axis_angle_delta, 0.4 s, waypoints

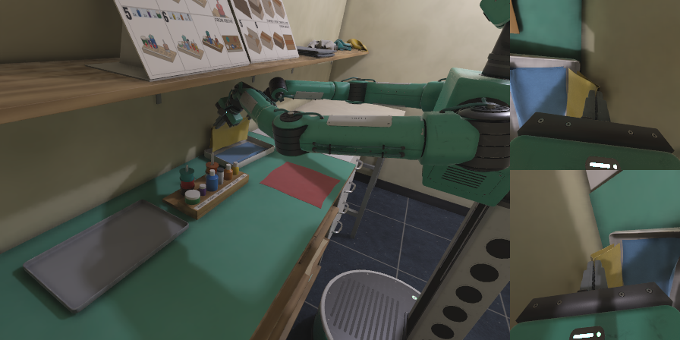R 860 -155 144, 63 -7 -77, -77 10 -64, 3. L 889 62 147, 63 -8 -77, 76 -9 64, 2. Base. Camera 231 948 546, 40 -78 -48, -86 -50 10

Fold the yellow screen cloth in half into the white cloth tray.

right position: -0.7 0.0 -1.4; gripper: 0.0
left position: -0.7 0.0 -1.6; gripper: 0.0
base: 0.0 0.0 0.0
